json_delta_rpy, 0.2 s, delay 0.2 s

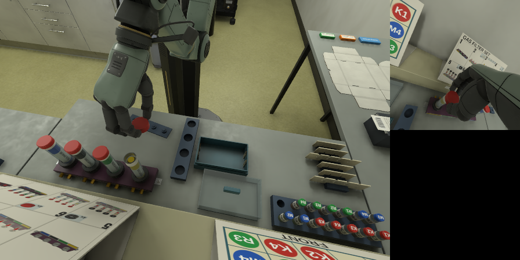R 305 -546 287, 0 0 -100, 24 -97 0, 31, tips 19 29 148, 32 80 150, 8 79 149, -13 51 67. Base. Camera 572 -648 622, -38 43 -82, 73 68 2

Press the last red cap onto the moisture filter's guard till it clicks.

{"arm": {"position": {"x": 1.5, "y": -21.2, "z": -34.1}, "rotation": {"roll": 0.0, "pitch": 0.4, "yaw": 1.1}, "grip": 0.14}}
